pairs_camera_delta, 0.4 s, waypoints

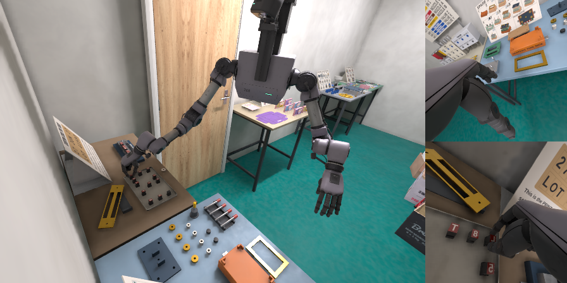R -451 180 1116, -8 86 51, -91 15 -39, 4, tips 14 33 125, 22 60 127, 5 43 74, -11 40 66, -27 38 59. L 435 245 828, -8 86 51, 38 -45 81, 96, tips 15 12 123, 26 -105 124, 5 -106 125, -16 -106 122, -40 -102 103. Base. Camera 795, 8 -86 -51

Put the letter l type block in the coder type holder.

R: position x=+0 y=-31 z=-12 grip=-3 thumb thumb_x=+2 thumb_y=+11 thumb_z=-4 index index_x=-1 index_y=-10 index_z=-5 middle middle_x=+0 middle_y=+0 middle_z=-4 ring ring_x=+0 ring_y=+0 ring_z=-4 little little_x=+0 little_y=+0 little_z=-3 | L: position x=+0 y=+0 z=+0 | base forward=+0 left=+0 turn_left=+0.0
